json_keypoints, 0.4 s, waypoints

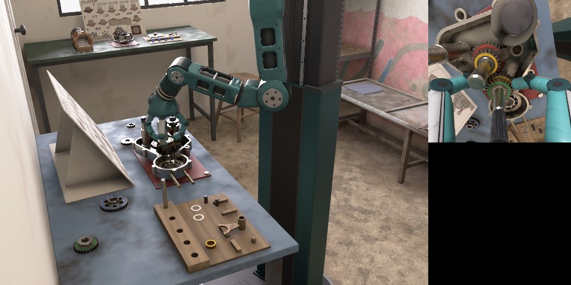R 223 -236 877, 2 1 -100, -27 96 0, 48, tips 0 -33 137, 27 16 137, -28 16 137. Base. Camera 933 766 1451, -61 -67 -43, -73 68 -3
{"arm": {"points": [220.4, -236.6, 997.3, 232.3, -268.3, 877.3, 214.2, -203.2, 877.3], "thumb": [0.0, -32.7, 137.4], "index": [27.1, 15.7, 136.9], "middle": [-27.9, 16.1, 136.9]}, "base": [0.0, 0.0, 0.000]}

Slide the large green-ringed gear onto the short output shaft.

{"arm": {"points": [241.1, -213.9, 1024.3, 256.5, -247.5, 904.5, 230.8, -179.3, 904.2], "thumb": [0.0, -34.6, 138.9], "index": [30.1, 17.7, 139.4], "middle": [-30.4, 17.6, 140.0]}}
